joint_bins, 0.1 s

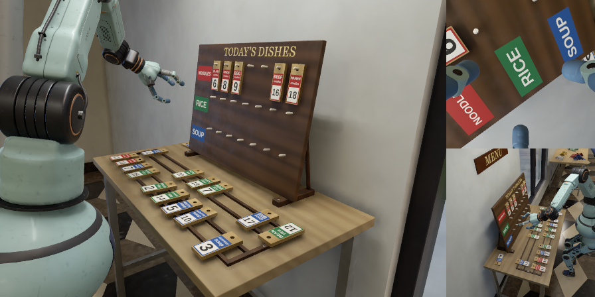R joints -61 31 89 -78 57 -13, 458 465 1068, 82 -5 -56, -27 84 -47, 84, tips 0 -50 146, 44 25 146, -44 25 146. Torso joints 253. Base. Camera -85 -668 1201, 54 79 -29, 82 -57 1

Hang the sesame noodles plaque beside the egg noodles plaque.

124 134 121 145 129 148 152 128 128 128 128 128 128 128 128 128 128 128 128 128
